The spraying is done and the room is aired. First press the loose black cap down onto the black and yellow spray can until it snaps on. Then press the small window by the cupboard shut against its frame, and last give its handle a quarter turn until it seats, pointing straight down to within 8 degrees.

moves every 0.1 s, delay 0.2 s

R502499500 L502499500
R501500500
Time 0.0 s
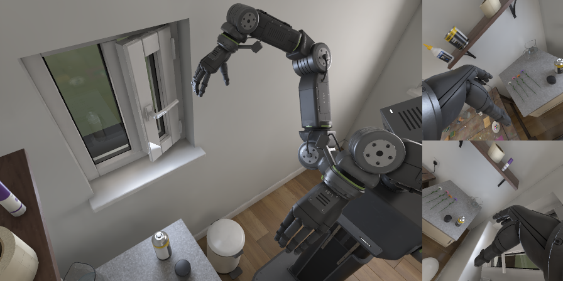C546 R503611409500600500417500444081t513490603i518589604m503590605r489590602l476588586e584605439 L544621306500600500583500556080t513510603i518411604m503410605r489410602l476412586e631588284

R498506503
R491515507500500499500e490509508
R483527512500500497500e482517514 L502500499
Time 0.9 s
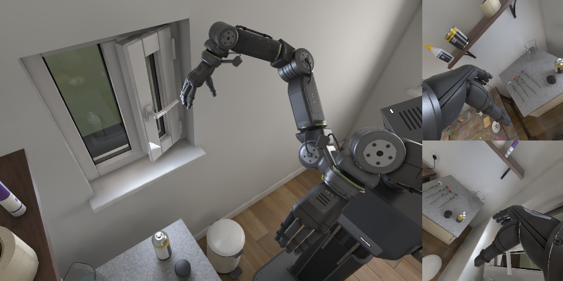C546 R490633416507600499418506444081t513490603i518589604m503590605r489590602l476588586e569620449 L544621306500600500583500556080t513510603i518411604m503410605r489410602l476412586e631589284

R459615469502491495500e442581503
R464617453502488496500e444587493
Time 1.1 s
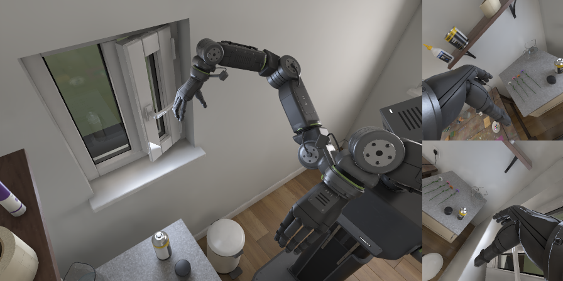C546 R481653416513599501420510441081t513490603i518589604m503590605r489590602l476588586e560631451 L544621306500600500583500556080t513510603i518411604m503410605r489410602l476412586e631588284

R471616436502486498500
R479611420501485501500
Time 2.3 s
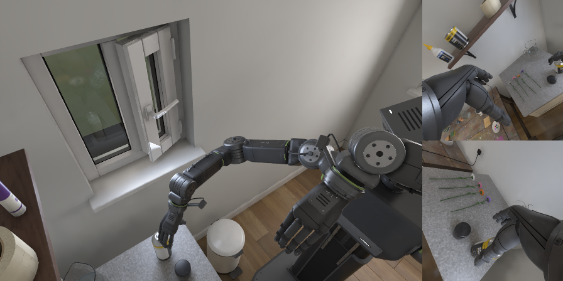C546 R474727340503600502453503412081t513490603i518589604m503590605r489590602l476588586e529697417 L544621305500600500583500556080t513510603i518411604m503410605r489410602l476412586e631588284

hold
hold
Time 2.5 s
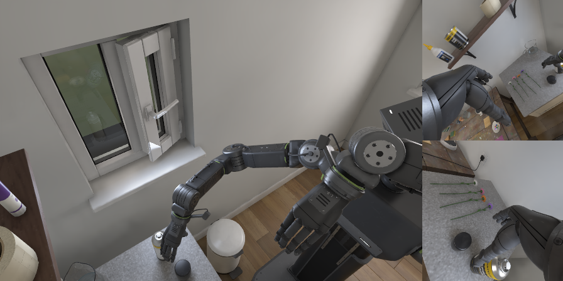C546 R476728336501600501455501411081t513490603i518589604m503590605r489590602l476588586e529699414 L544621306500600500583500556080t513510603i518411604m503410605r489410602l476412586e631588284

R502499498
hold
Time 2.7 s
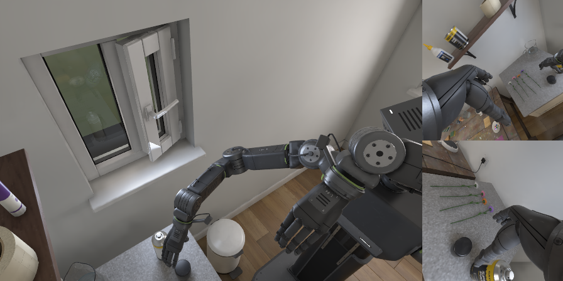C546 R476729334500600500456500410081t513490603i518589604m503590605r489590602l476588586e529700413 L544621306500600500583500556080t513510603i518411604m503410605r489410602l476412586e631588284

hold
hold
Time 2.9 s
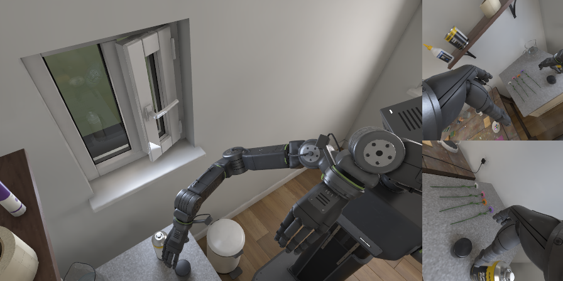C546 R476729333500600500456500410081t513490603i518589604m503590605r489590602l476588586e529700413 L544621306500600500583500556080t513510603i518411604m503410605r489410602l476412586e631588284

hold
hold
R503498500
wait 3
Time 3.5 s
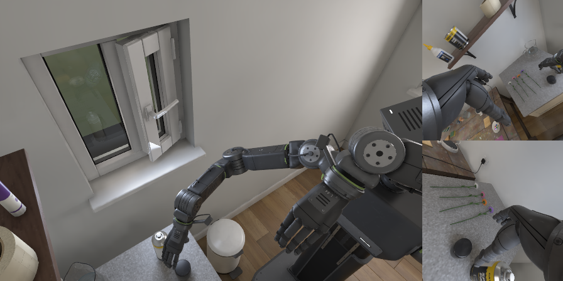C546 R477728333500600500456500410081t513490603i518589604m503590605r489590602l476588586e529700413 L544621306500600500583500556080t513510603i518411604m503410605r489410602l476412586e631588284

R501512500
R501526500
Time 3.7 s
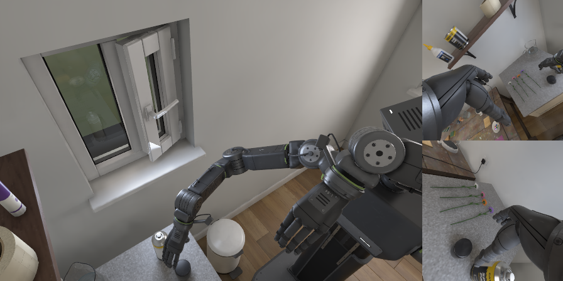C546 R477728333500600500456500410081t513490603i518589604m503590605r489590602l476588586e529700413 L544621306500600500583500556080t513510603i518411604m503410605r489410602l476412586e631588284

R501542501
R501552501
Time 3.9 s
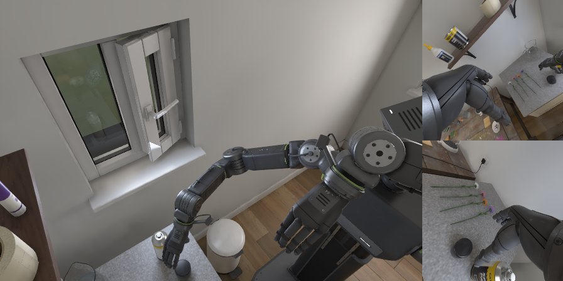C546 R476731333500600500456500410081t513490603i518589604m503590605r489590602l476588586e529701413 L544621306500600500583500556080t513510603i518411604m503410605r489410602l476412586e631588284

R501558502
R501560502
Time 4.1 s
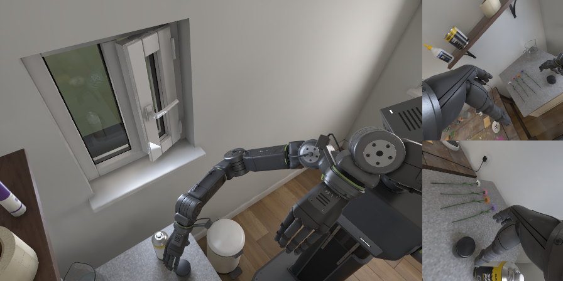C546 R476739334500600500456500410081t513490603i518589604m503590605r489590602l476588586e531703413 L544621306500600500583500556080t513510603i518411604m503410605r489410602l476412586e631588284

R501560502
R501556502
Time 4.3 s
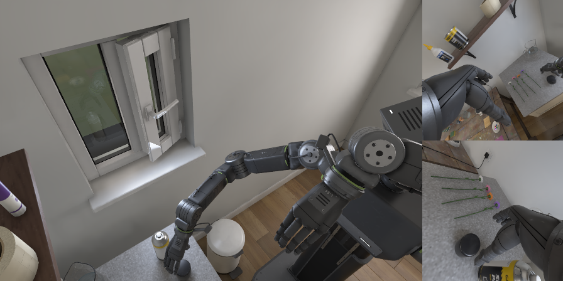C546 R476752334501600500456500410081t513490603i518589604m503590605r489590602l476588586e533706412 L544621306500600500583500556080t513510603i518411604m503410605r489410602l476412586e631588284

R501550501
R502543500
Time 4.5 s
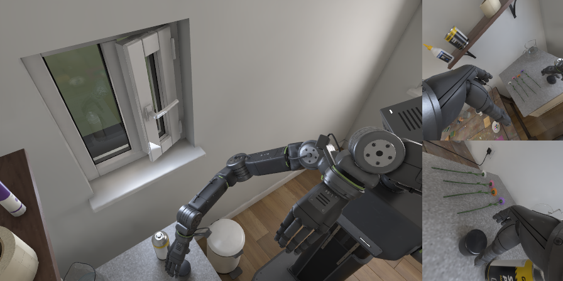C546 R476761334501600500456500410081t513490603i518589604m503590605r489590602l476588586e535709410 L544621306500600500583500556080t513510603i518411604m503410605r489410602l476412586e631588284

R502537500
R502531500
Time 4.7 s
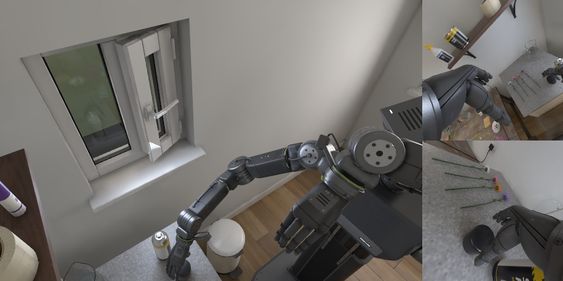C546 R476766334501600500456500410081t513490603i518589604m503590605r489590602l476588586e536712408 L544621306500600500583500556080t513510603i518411604m503410605r489410602l476412586e631588284

R501521500
hold
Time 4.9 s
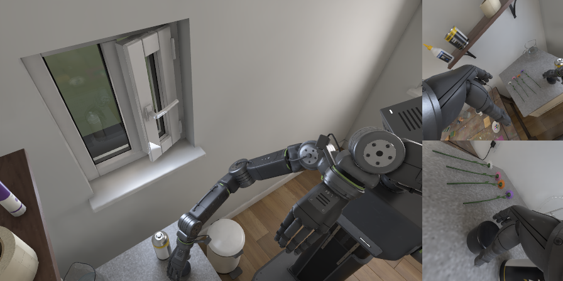C546 R476773334500600500456500410081t513490603i518589604m503590605r489590602l476588586e537713406 L544621306500600500583500556080t513510603i518411604m503410605r489410602l476412586e631588284

R501504500
hold
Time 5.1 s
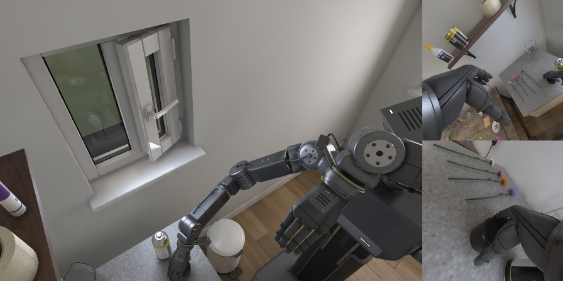C546 R476775334500600500456500410081t513490603i518589604m503590605r489590602l476588586e537714405 L544621306500600500583500556080t513510603i518411604m503410605r489410602l476412586e631588284

hold
hold
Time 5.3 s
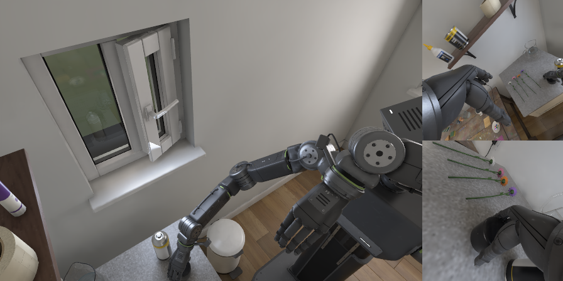C546 R476775334500600500456500410081t513490603i518589604m503590605r489590602l476588586e537714405 L544621306500600500583500556080t513510603i518411604m503410605r489410602l476412586e631588284

Rt500502501i500498501m500497500r500497500l500498501
Rt500505501i500495501m500495500r500495500l500497502
Rt500504501m500495500r500495500
Rt500505500i500495500m500495500r500495500
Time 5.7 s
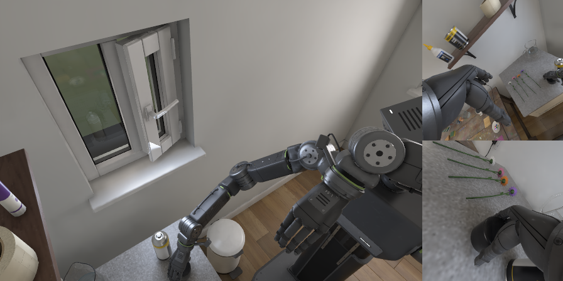C546 R476775334500600500456500410080t513493604i518585605m503586605r490586602l476586587e537714405 L544621306500600500583500556080t513510603i518411604m503410605r489410602l476412586e631588284

Rt500506500i500495500m500495500r500495500l500497502
Ri500495500m500495500r500495500l500496502
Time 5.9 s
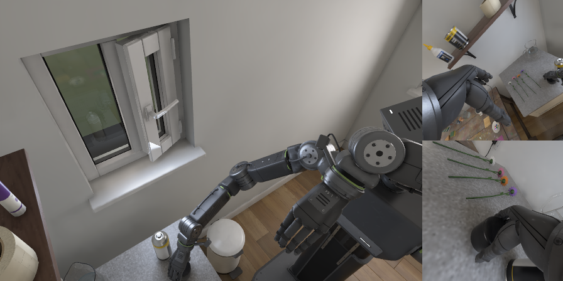C546 R476775334500600500456500410077t513494604i518583605m503584605r490584602l476585587e537714405 L544621306500600500583500556080t513510603i518411604m503410605r489410602l476412586e631588284

Rt500506500i500495500m500495500r500495500
Rt500506500i500495500m500495500r500495500l500497501
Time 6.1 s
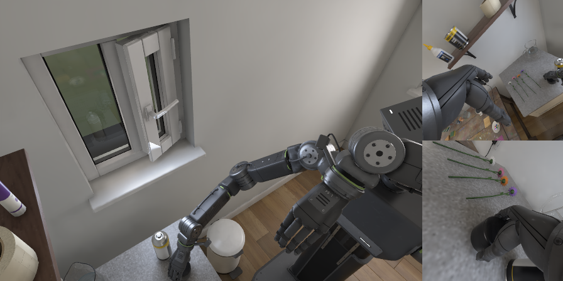C546 R476775334500600500456500410069t513499604i518580605m503581605r490581602l476583589e537714405 L544621306500600500583500556080t513510603i518411604m503410605r489410602l476412586e631588284

Rt500506500i500495500m500495500r500495500l500497501
Rt500501500i500499500m500495500r500495500
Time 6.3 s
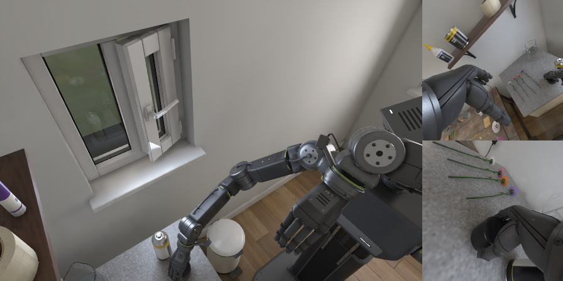C546 R476775334500600500456500410063t513502604i518577605m503577605r490577602l476580590e537714405 L544621306500600500583500556080t513510603i518411604m503410605r489410602l476412586e631588284

Rt500503500i500499500m500499500r500495500l500495502
Rt500514500i500493500m500498500l501494502
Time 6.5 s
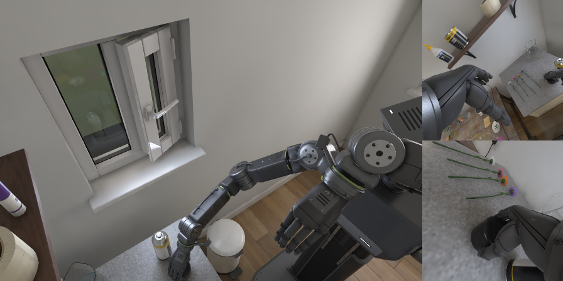C546 R476775334500600500456500410062t513502604i518576605m503576605r490575602l476579590e537714405 L544621306500600500583500556080t513510603i518411604m503410605r489410602l476412586e631588284

Rt501527498i500487500m500495500
Rt502533495i500483499m500492499
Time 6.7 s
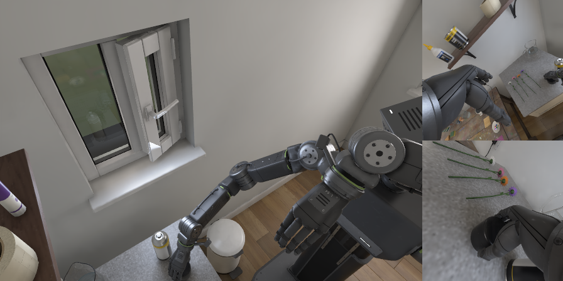C546 R476775334500600500456500410061t513503604i518576605m503576605r490572602l476576591e537714405 L544621306500600500583500556080t513510603i518411604m503410605r489410602l476412586e631588284

R502496500i499482499m500491499l500499500
R502485500t502530495i499480499m500488499r500497500l500498500
